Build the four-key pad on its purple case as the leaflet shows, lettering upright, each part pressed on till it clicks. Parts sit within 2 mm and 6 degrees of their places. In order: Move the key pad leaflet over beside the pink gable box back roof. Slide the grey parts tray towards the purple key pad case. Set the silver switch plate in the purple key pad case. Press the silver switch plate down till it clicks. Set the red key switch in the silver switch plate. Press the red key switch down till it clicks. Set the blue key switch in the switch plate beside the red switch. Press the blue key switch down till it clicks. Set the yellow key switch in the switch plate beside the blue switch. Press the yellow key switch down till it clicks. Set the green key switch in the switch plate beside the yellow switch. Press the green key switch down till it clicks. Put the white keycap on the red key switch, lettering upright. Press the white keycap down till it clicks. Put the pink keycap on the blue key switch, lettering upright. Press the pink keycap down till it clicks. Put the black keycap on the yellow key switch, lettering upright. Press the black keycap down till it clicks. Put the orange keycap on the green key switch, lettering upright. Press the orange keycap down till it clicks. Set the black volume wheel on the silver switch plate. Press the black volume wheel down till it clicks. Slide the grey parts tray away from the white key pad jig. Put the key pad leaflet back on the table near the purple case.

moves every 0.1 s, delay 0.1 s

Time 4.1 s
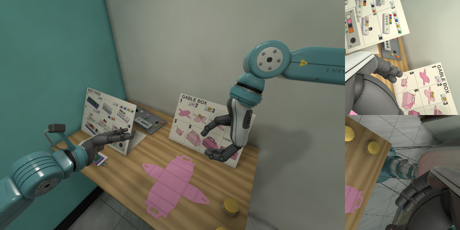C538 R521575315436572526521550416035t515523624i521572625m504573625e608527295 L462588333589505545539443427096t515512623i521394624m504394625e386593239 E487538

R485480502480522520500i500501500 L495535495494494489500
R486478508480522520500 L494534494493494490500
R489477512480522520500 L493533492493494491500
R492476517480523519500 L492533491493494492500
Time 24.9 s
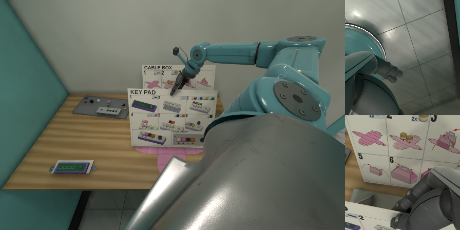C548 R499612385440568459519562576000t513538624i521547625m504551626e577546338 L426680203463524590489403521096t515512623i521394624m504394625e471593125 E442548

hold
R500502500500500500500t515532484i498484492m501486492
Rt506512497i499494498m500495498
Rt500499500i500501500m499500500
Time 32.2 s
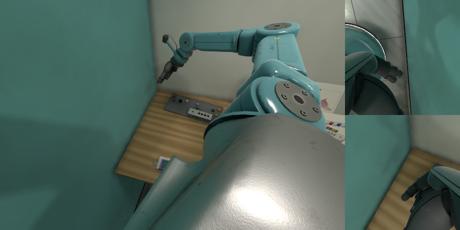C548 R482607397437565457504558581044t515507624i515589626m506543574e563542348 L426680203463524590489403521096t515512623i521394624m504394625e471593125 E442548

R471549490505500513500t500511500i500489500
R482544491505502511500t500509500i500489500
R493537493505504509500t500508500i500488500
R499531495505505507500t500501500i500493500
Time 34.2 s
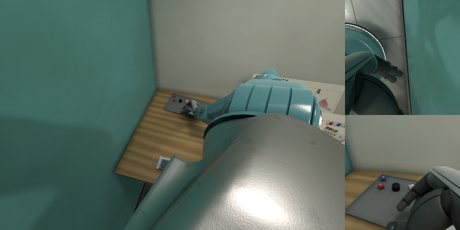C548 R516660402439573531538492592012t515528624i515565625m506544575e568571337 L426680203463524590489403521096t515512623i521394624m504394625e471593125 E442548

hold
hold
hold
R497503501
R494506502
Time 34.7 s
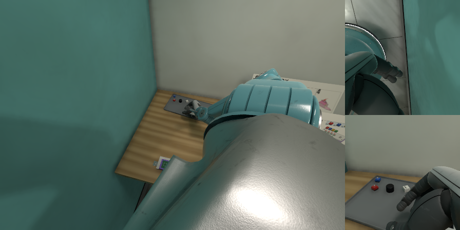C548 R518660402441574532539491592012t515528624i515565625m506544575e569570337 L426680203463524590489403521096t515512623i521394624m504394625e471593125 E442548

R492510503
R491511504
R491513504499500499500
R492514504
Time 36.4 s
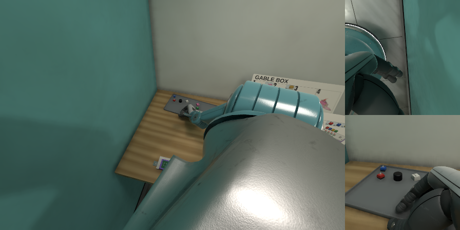C548 R512671405441574533540491591005t516533624i516562626m506544575e561584333 L426681203463524590489403521096t515512623i521394624m504394625e471593125 E442548

Rt499504500i500494500
Rt500504500i500494500
Rt500504500i501493499
Rt500504500i501494499
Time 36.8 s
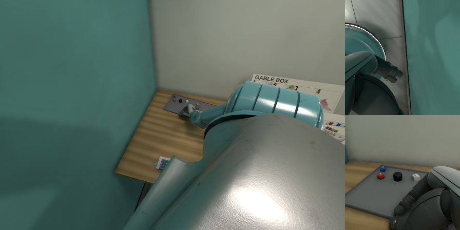C548 R512671405441574533540491591000t515537624i516557626m506544575e561584333 L426681203463524590489403521096t515512623i521394624m504394625e471593125 E442548

R499501498t500500499
R498501497t501507497i502490496m500500498
R496500494t502514494i503482492m500500497
R492500489t502517494i503482492m500500497
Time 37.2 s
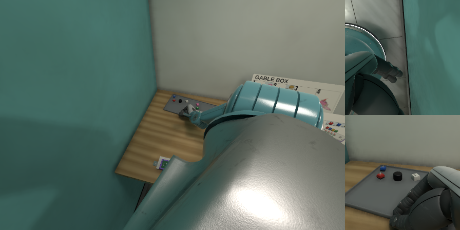C548 R512671404441574533540491591000t515539624i517552626m506544574e561584333 L426680203463524590489403521096t515512623i521394624m504394625e471593125 E442548

R488501482t501516493i502483492m500500497
R484502477499501499500t502515494i502485493m500500497
R482502474499503499500t503516494i503483492m500500497
R480502473500504500500i502482491m500500497
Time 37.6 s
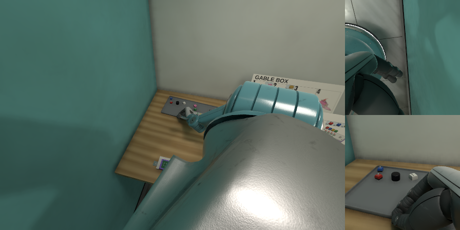C548 R507671398442574533541491591000t514542623i519550625m506544570e562584333 L426681203463524590489403521096t515512623i521394624m504394625e471593125 E442548

R480502472500505501500t504516493m500500497
R480502471499505500500t504516493m500500497
R480502472499505500500m500500497
R480502472500505500500m500500497
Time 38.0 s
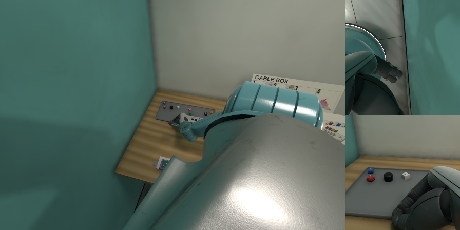C548 R500671387445574537547491588000t513542623i517550625m506544566e561587330 L426681203463524590489403521096t515512623i521394624m504394625e471593125 E442548

R482502475m500501498
R485502479499502500500m500501498
R490502485t504513495i503486494m500501498
R494502491t503505498i501494497m500501497
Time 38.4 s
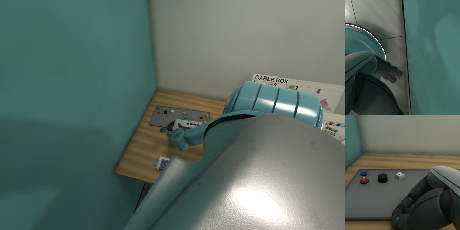C548 R492671377447574540552491585000t513542623i517550625m506545563e559592326 L426681203463524590489403521096t515512623i521394624m504394625e471593125 E442548

R497503496t502498500i501500500m500501498
Rt502498500i501500500m500499502
Rm500498505
R499502499m500499505
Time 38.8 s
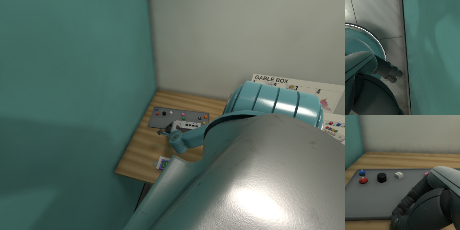C548 R491671375447575540552491585000t514539623i518551625m506546561e558593326 L426681203463524590489403521096t515512623i521394624m504394625e471593125 E442548

Rt502508497i501492497m500500504
R499502499t502515494i502484493m500500501
R499502498t503517493i503482491m500500499
R499502493500499500500t502508497i502490496m500500497
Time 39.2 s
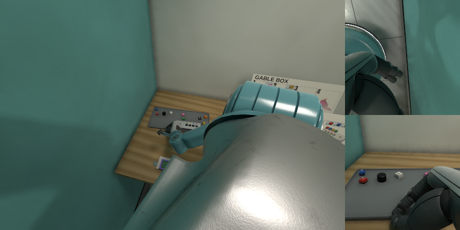C548 R491671375447575540552491585000t514541622i518550625m506544567e558593325 L426680203463524590489403521096t515512623i521394624m504394625e471593125 E442548

R498502487500498500500t502500500i501499500
R498502481500496500500t501496502i500506502m500499509
R498502477499492500500e506497500
R497502474499488500500e508494502
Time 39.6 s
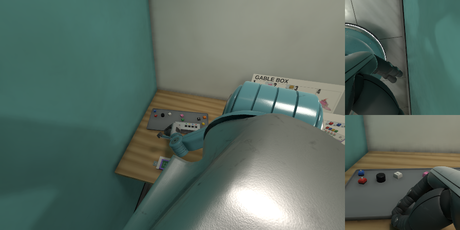C548 R490671370446574539549491586000t514540623i518553626m506544566e559594324 L426680203463524590489403521096t515512623i521394624m504394625e471593125 E442548

R497502473499485500500t500501500e509493502
R497502472499484500500t501503500e510493501
R497502471499483500500i500497499e509493502
R498502472499484500500t501502500
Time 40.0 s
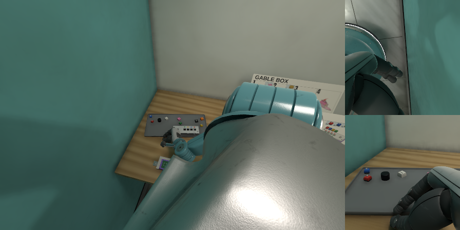C548 R488670359439574527531491595000t514539624i517558627m506543574e563591325 L426680203463524590489403521096t515512623i521394624m504394625e471593125 E442548

R498502473499487500500t500502500i499496499
R497502475499490500500t501502499i500492498
R497502478500493500500t501509496i502484494m500500497
R498502484t502516493i503478490
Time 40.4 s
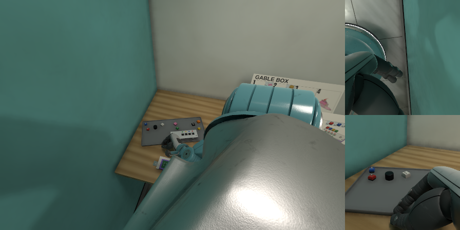C548 R487670348435574515513491599000t515541624i517556626m506543574e566589325 L426680203463524590489403521096t515512623i521394624m504394625e471593125 E442548

R499502490t502513494i503483492m500500497
R500501495499499500500t501505498i500493497m500500497
Rt501498500i500499500m500500497
Ri501500500m500500497
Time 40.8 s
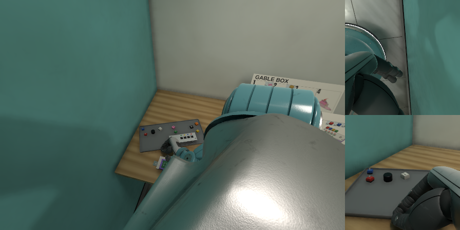C548 R486670343434574513510491599000t514542623i517552625m506543570e566589324 L426680203463524590489403521096t515512623i521394624m504394625e472593125 E442548

Rm500500497
Rm500501499
Rt500499500i500500499
Rt500494501i499506501m500500503
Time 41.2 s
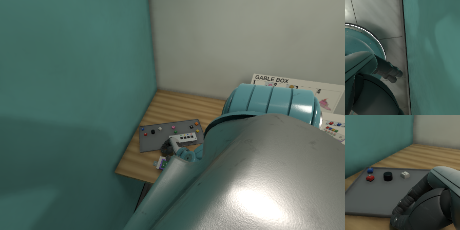C548 R486670343434574512509492599000t515540623i518553625m506544567e566589324 L426680203463524590489403521096t515512623i521394624m504394625e472593125 E442548

Rt500488501i498513501m500500506
Rt500488501i498514501m500500506
Ri498514500m500500504
hold
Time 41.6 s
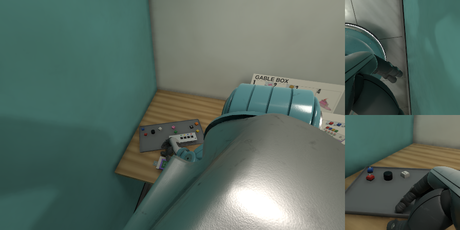C548 R486671342434575512509492599011t515528624i516565626m506544573e566589324 L426680203463524590489403521096t515512623i521394624m504394625e472593125 E442548

Ri499502500
hold
R500498501
R500496501i500499500
R500493500
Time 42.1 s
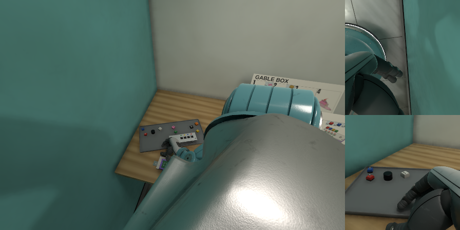C548 R486670343434574512509492599015t515526624i515569626m506544574e566589324 L426680203463524590489403521096t515512623i521394624m504394625e472593125 E442548

R500490499
R503485496500501500500
R509479491499502500500
R519475482498503500500t500501500
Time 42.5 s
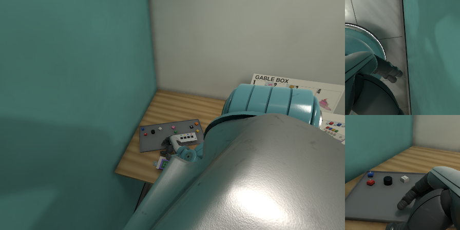C548 R487666342435575513510492599015t515526624i515568626m506544574e568587326 L426680203463524590489403521096t515512623i521394624m504394625e472593125 E442548

R529472473498504500500
R536475466498505499500
R539480463498505499500
R540485462498504500500e515488494
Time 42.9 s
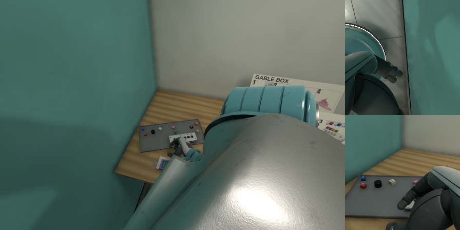C548 R498655331436576514515495599014t515527624i515568626m506544574e575578327 L426680203463524590489403521096t515512623i521394624m504394625e471593125 E442548

R541490461497504500500e514492491
R540495462497505500500e515497485
R538501464498505500500e515501481
R531504470498504500500e511503482
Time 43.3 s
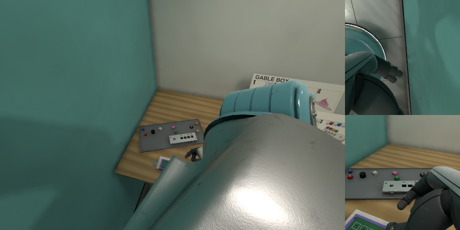C548 R516650315438577515522498598014t515527624i515568626m506544574e581574323 L426680203463524590489403521096t515512623i521394624m504394625e472593125 E442548

R520506480
R510505490
R504503496
hold
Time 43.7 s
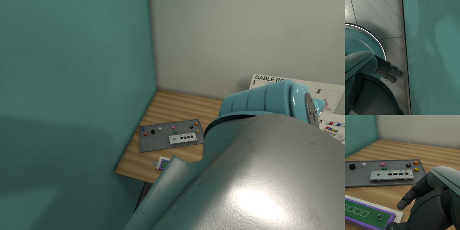C548 R525652306438577516525500597014t515527624i515568626m506544574e585575317 L426680203463524590489403521096t515512623i521394624m504394625e471593125 E442548

hold
hold
R499497514500498500500t500494500i500506500
R498494529500494500500t500488500i500511500
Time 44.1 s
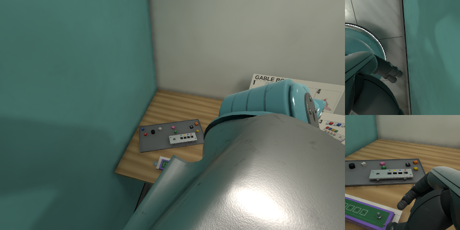C548 R525652306438577516525500597014t515527624i515568626m506544574e585576317 L426680203463524590489403521096t515512623i521394624m504394625e471593125 E442548

R496496543500491500500t500485500i500514500
R495500552500489500500
R496504556500488500500
R496507556500489500500i500501500
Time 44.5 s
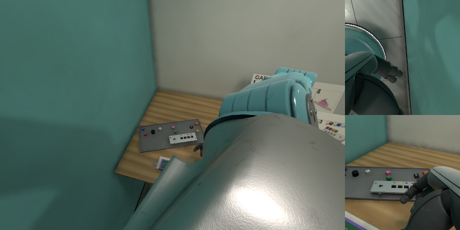C548 R524651325436577507511500599036t515512624i515583626m506544574e580564331 L426680203463524590489403521096t515512623i521394624m504394625e471593125 E442548

R496509556500489500500
R496511555500488500500
R496513551500489500500
R497514545500491499500
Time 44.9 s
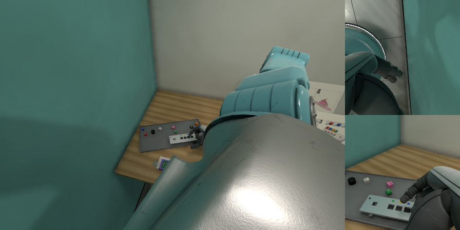C548 R522655346435576497496501600037t515511624i515583626m506544574e573554340 L426680203463524590489403521096t515512623i521394624m504394625e471593125 E442548

R498511532501493499500
R499508519501496499500
R500504508
R500501503500500500500
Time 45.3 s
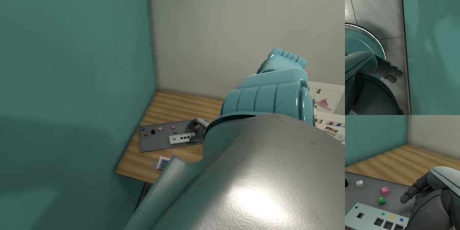C548 R521660360437577490484500599037t515511624i515583626m506544574e572556340 L426680203463524590489403521096t515512623i521394624m504394625e471593125 E442548

hold
hold
R495503499
R490507498
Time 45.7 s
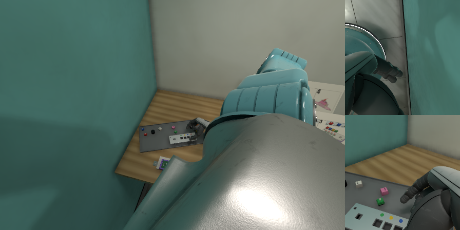C548 R521660361437577490484500599037t515511624i515583626m506544574e572556340 L426680203463524590489403521096t515512623i521394624m504394625e471593125 E442548

R486510497
R485513497
R487515497
R490515498
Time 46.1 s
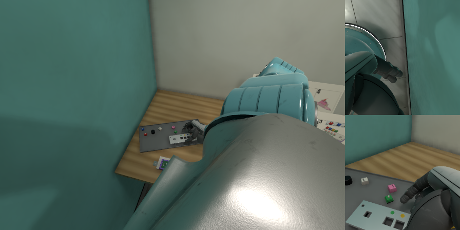C548 R515665360437577490485500599037t515511624i515583626m506544574e573562338 L426680203463524590489403521096t515512623i521394624m504394625e471593125 E442548

R495512499
R498508500
hold
hold
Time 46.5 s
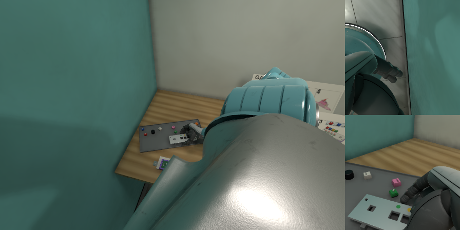C548 R513670359437577490485500599037t515511624i515583626m506544574e573568335 L426680203463524590489403521096t515512623i521394624m504394625e471593125 E442548

hold
Rt500506500i500495500
Rt500511500i500489500
Rt500511500i500488500
Rt501507499i501494499
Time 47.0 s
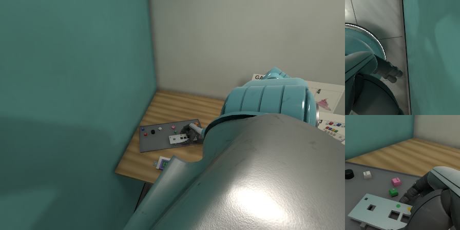C548 R513670359437577490485500599029t515516625i515578626m506544574e573568335 L426680203463524590489403521096t515512623i521394624m504394625e471593125 E442548

Rt502522495i503479495m500500497
Rt503536489i505465488
R500499500t504539487i505462486m500500497
R500496500t504541485i505459484m500500497
R500493500i505460485m500500497
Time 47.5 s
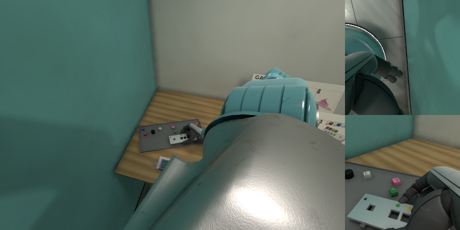C548 R513670359437577490485500599027t515518624i515576625m506544571e573568335 L426680203463524590489403521096t515512623i521394624m504394625e471593125 E442548

R500490500m500500497
R499489499500495501500m500500497
R497489496500486501500
R495490493501476500500i503459484m500500497
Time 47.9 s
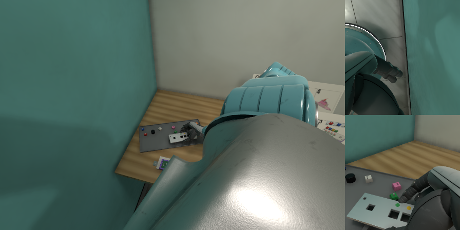C548 R513666359437577488482500598026t514519624i518576626m507544567e573564337 L426680203463524590489403521096t515512623i521394624m504394625e471593125 E442548

R494490489501468500500
R493490486500464500500
R492491484499463500500t506541485i506460485m500501498
R492493483500462500500
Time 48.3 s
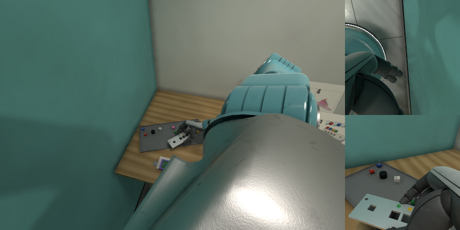C548 R511662353447577464442499582027t515518624i514576625m507544564e571560340 L426680203463524590489403521096t515512623i521394624m504394625e471593125 E442548

R491494483500462500500t504540486i507462486
R490495482500462499500t503539487i507462487
R490496481500462499500
R490497480500462500500t503538487i507463487
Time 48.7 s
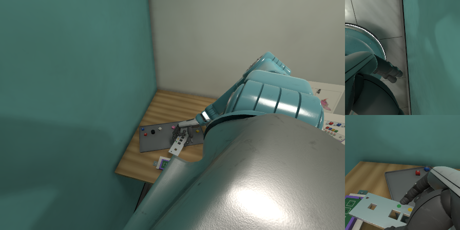C548 R508659345475577441408499538027t516518624i513576625m507545563e565561343 L426680203463524590489403521096t515512623i521394624m504394625e471593125 E442548

R489498480499462500500i506464488
R489499480499462499500t502537488
R489499479500462499500
R489499477500462500500
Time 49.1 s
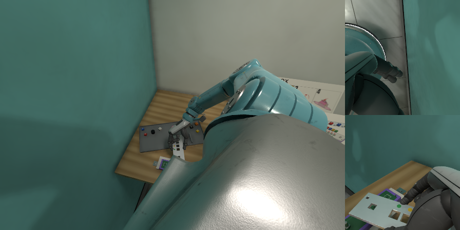C548 R505658337510577437401500484027t516518624i513576625m507545563e556568345 L426680203463524590489403521096t515512623i521394624m504394625e471593125 E442548

R489500477500462500500
R489501477500462500500
R489502477500462500500
R489503478500464500500
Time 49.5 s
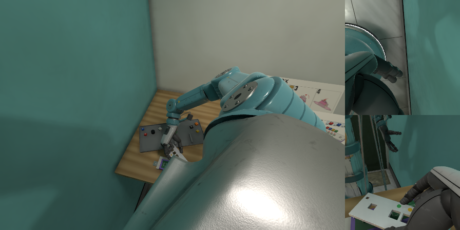C548 R502659329539577450421500439027t516518624i513576625m507545563e543574346 L426680203463524590489403521096t515512623i521394624m504394625e471593125 E442548

R491504479500466500500
R493505483500472500500
R495504489500481500500t501537488
R498503494500490500500
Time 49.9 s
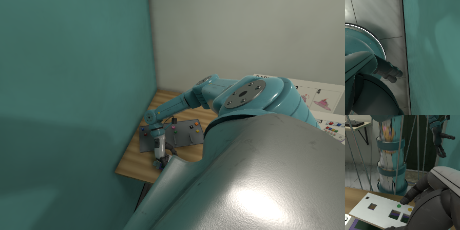C548 R499661320560577478465501406027t516518624i514576625m507545563e528580345 L426680203463524590489403521096t515512623i521394624m504394625e472593125 E442548

hold
hold
hold
R501500500499500499500
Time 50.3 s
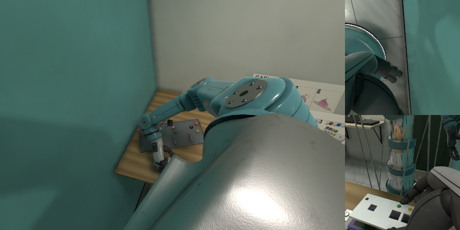C548 R499661319561577484474501403027t514518624i514576625m507545563e526581344 L426680203463524590489403521096t515512623i521394624m504394625e471593125 E442548

R504501499
R506502499498499500500t503537487i506463487
R506502500498499500500
R505501500t504538487i505462487
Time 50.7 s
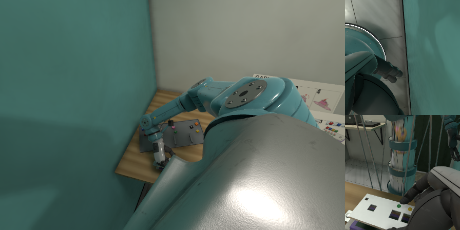C548 R500662319562577483475499403027t513518624i515576625m507545563e526581343 L426680203463524590489403521096t515512623i521394624m504394625e471593125 E442548

R503501499t506540486i502460485
R502503499t508540485
R501506500t506540486
R500507500t507540486
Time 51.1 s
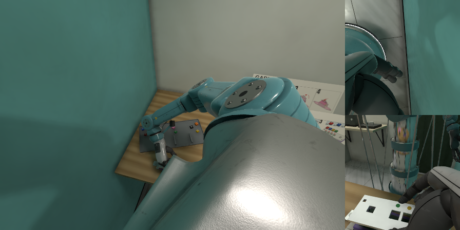C548 R502663319562576483475498403027t512519624i519576626m507545563e526582343 L426680203463524590489403521096t515512623i521394624m504394625e471593125 E442548

R499507500t509540485i500459484
R500507500
R500507500t511540485
R500506500
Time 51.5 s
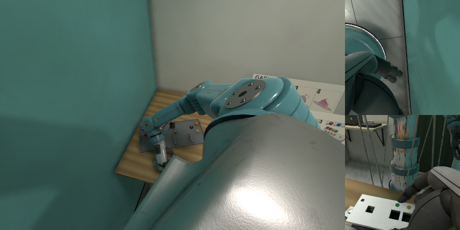C548 R502666319562576482475498403026t511519624i518576626m507545563e525584342 L426680203463524590489403521096t515512623i521394624m504394625e471593125 E442548

R501507500
hold
R500501500
hold
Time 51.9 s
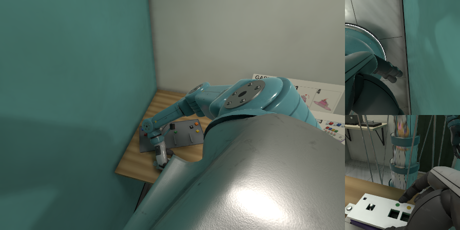C548 R502668319562576483475498403027t516519624i517576626m507545563e524585341 L426680203463524590489403521096t515512623i521394624m504394625e471593125 E442548

hold
R500497500
R500493500
R500489500
R500488500
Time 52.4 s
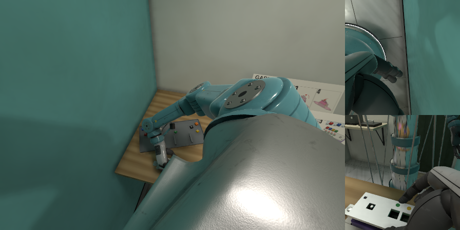C548 R502666319562576483475498403027t516519624i517576625m507545563e525584342 L426680203463524590489403521096t515512623i521394624m504394625e471593125 E442548

R499490500
R500494500
R500497500
Rt506541485i504460485
